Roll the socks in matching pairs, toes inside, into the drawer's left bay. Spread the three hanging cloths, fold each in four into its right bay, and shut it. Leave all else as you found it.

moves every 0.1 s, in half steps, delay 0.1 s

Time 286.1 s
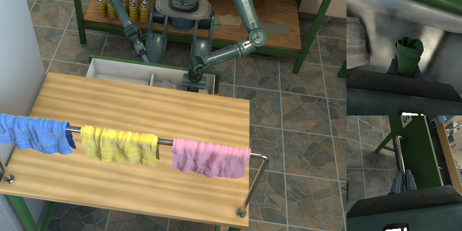C553 R495887611549546426493417444011e435836714 L548891569500600498599500488025e616816596

L490508503
L488506503
L490506501e489498495
L490506499
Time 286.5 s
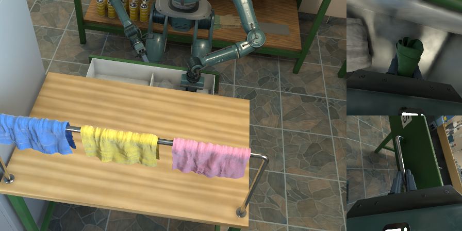C553 R495887611549546426493417444011e435836714 L546893570500600498599500488025e614817596

L490506499
L490506501
L490506503
L490506503
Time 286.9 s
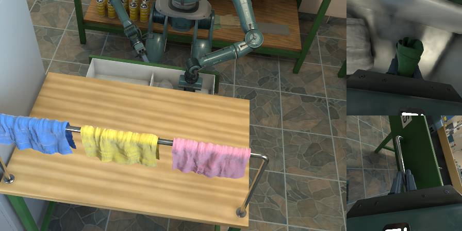C553 R495887611549546426493417444011e435836714 L544894570500600498599500488025e612817595

L490506501
L490506499
L488504501
L490504501
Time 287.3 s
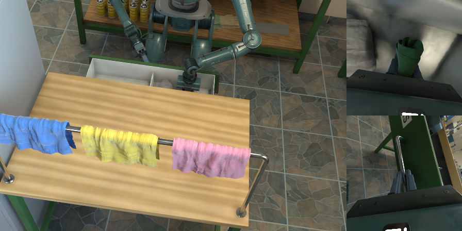C553 R495887611549546426493417444011e435836714 L542895570500600498599500488025e610818595

L492506501
L494504501
hold
hold
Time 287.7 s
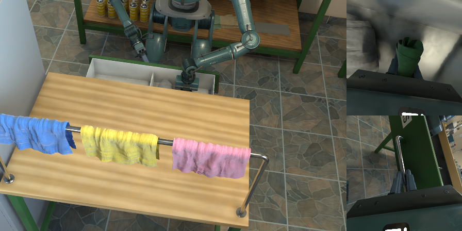C553 R495887611549546426493417444011e435836714 L540895570500600498599500488025e608819595

hold
L500504500500500500504
hold
L500502500500500500508
hold
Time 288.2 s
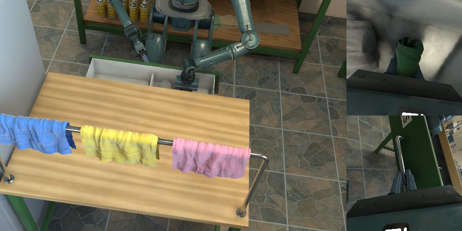C553 R495887611549546426493417444011e435836714 L540896570500600498599500488034e608819595

L502502500500500500508
L504502500
L504500500500500500507
hold
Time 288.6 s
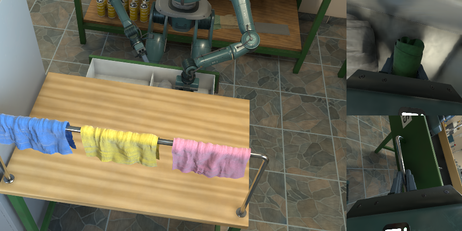C553 R495887611549546426493417444011e435836714 L541896570500600498599499488048e608819595

L502500500500500502508
hold
L502500500500500500507
hold
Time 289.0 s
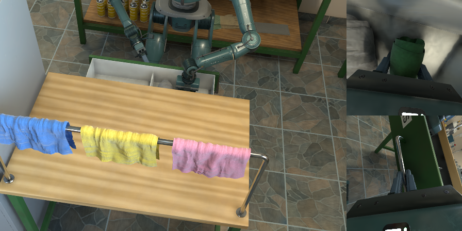C553 R495887611549546426493417444011e435836714 L541896570500600498599500488063e609819595

L502498500500498500508
hold
L502498500500500500508
hold
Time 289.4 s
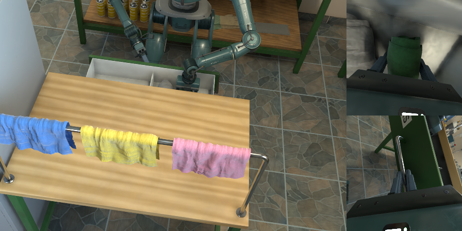C553 R495887611549546426493417444011e435836714 L541895570500600498599500489078e609819595

hold
L500494500
L500486500500500500503
L500474500
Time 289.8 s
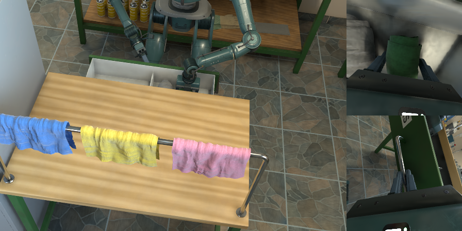C553 R495887611549546426493417444011e435836714 L541895570500600498599500489085e609818595

L500464500
L500452500
L500444502
L500438502e511468489
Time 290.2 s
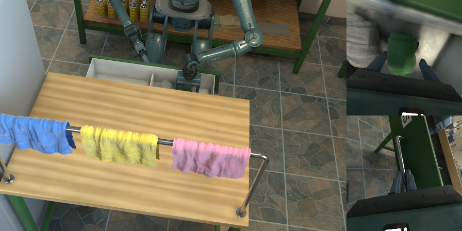C553 R495887611549546426493417444011e435836714 L541886570500600498599500489085e611816594

L500440502502500500503
L502450500
L500466500
L500484500
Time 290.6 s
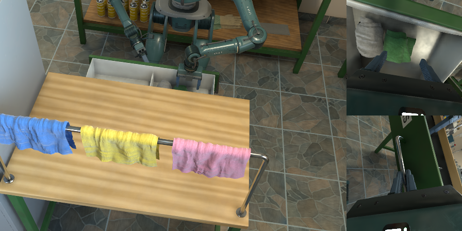C553 R495887611549546426493417444011e435836714 L542875571500600498599500489088e613810592

L500494500
hold
hold
hold
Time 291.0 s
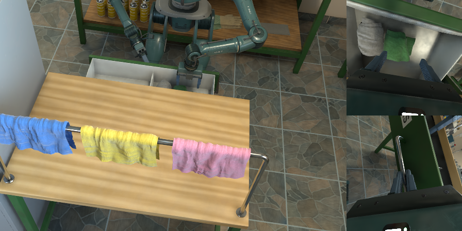C553 R495887611549546426493417444011e435836714 L542873571500600499599500489088e613809592

hold
hold
hold
hold
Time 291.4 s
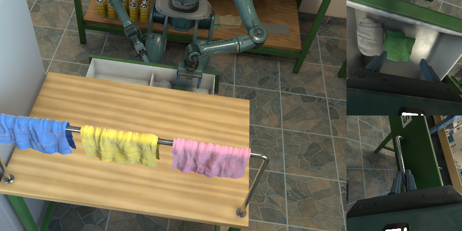C553 R495887611549546426493417444011e435836714 L542873571500600499599500489088e613809592

L494502501500500498497
L488502501
L478504501500500496500
L472506501499500494500
L468508502499500492500
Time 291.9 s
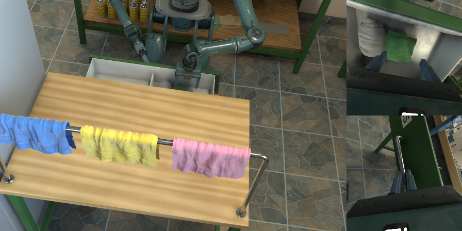C553 R495887611549546426493417444011e435836714 L539874571501600499599499489088e610809591

L468508504499500492476
L470510503499500492500
L472512501499500492477
L476514501499500492500
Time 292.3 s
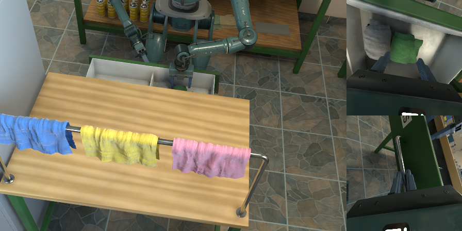C553 R495887611549546426493417444011e435836714 L533876571507600498599493489067e601810589

L482514502499500492486
L488514501499500492500
L492516501499500492500
L498516500
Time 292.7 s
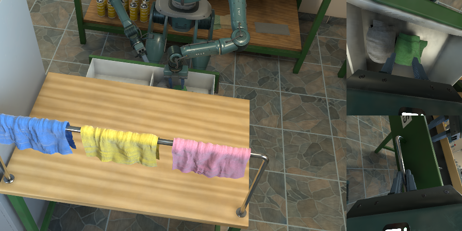C553 R495887611549546426493417444011e435836714 L529879572513599498598487489044e593812589

L500518500
L500520500500500500500
L500522500
L500524500
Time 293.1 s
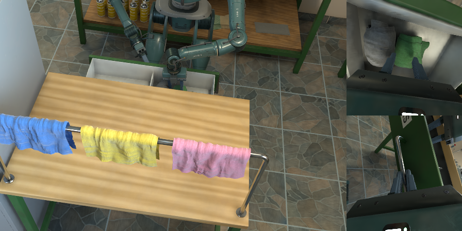C553 R495887611549546426493417444011e435836714 L528882572515599498598484489044e591813590

L500524500e494504501
L500526500
L498526500
L500528502
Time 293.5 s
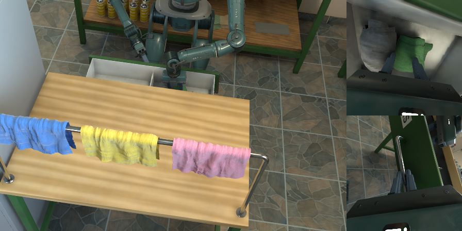C553 R495887611549546426493417444011e435836714 L528888572515599498598484489044e590815590

L500528500
L500522500
L500514500
hold
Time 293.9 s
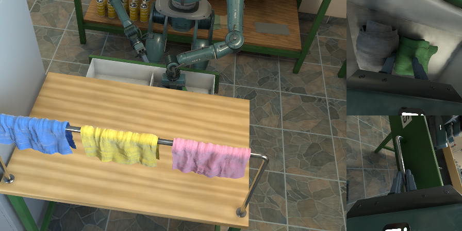C553 R495887611549546426493417444011e435836714 L528893572515599498598484489044e589817591

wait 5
L500502500
hold
hold
L500502500
L502502500502500500496
hold
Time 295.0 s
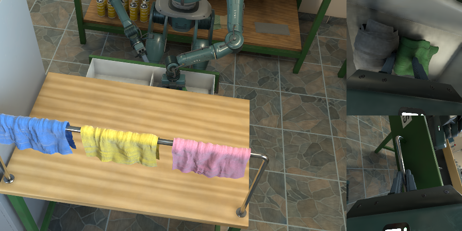C553 R495887611549546426493417444011e435836714 L528894572516599498598484489044e589818591

L504502500500500500495
L506502499500500500500
L506502501500500500496
L506502501
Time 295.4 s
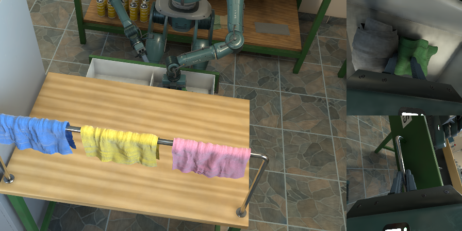C553 R495887611549546426493417444011e435836714 L529894572516599498598484489032e589818591

L506502499502500500495
L506502499
L506502499500500500496
L506502499
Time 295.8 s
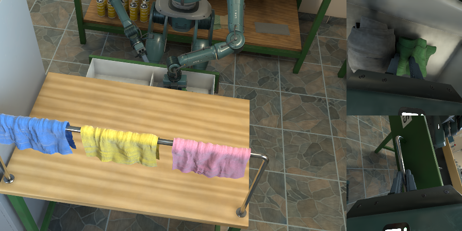C553 R495887611549546426493417444011e435836714 L530894572516599499598484489024e590818591

L506502499500500500495
L506502499
L506502499500500500492
L506502499
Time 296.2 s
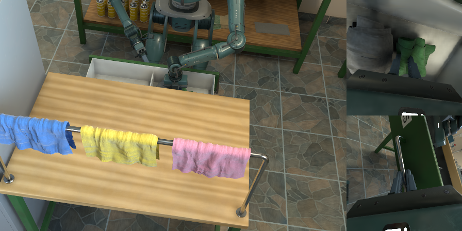C553 R495887611549546426493417444011e435836714 L531893571516599498598484489017e591818591

L504502500500500500492
L504502500
L506502499500500500494
L506502499500498500494
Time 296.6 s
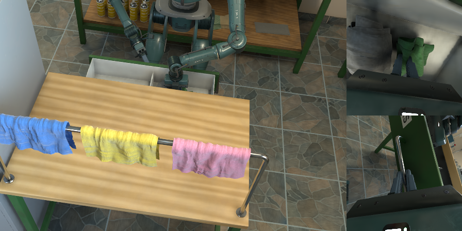C553 R495887611549546426493417444011e435836714 L532893571516599498598484488012e592818591

L504504500500498500494
L502504500
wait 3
L502496500500500502500
L502492500
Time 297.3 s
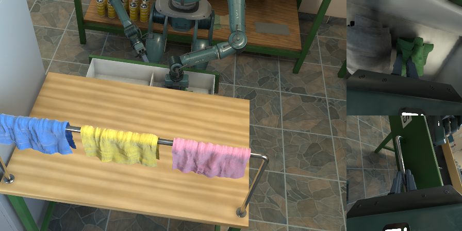C553 R495887611549546426493417444011e435836714 L532893571515599498598485489012e593818591

L504484500502500504500
L506478499503500508500
L508474497501500510500
L510476499501500510500
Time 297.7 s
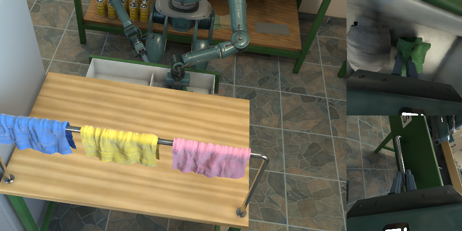C553 R495887611549546426493417444011e435836715 L533890571512599499599488489011e596816591

L512480499501500512500
L516482498502500514500
L520484498502500516500
L524486497502500516500
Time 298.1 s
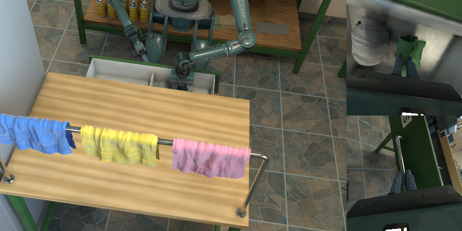C553 R495887611549546426493417444011e435836714 L535885571503600500599497489011e604815592

L526490497504500516500
L526494497504500516500
L526496497502500516500
L526498497502500516500
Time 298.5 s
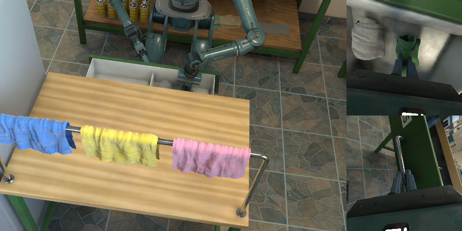C553 R495887611549546426493417444011e435836714 L541883570492600502599508488011e614814594

L526502497502500516500
L526502497502500514500
L526502497502500514500
L526502497502500514500
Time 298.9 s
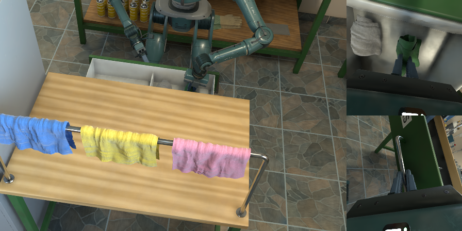C553 R495887611549546426493417444011e435836714 L546883570481598503598519488011e623814599

L526504497501500512500
L526508497501500508500
L524512497501500506500
L522512497e517494510
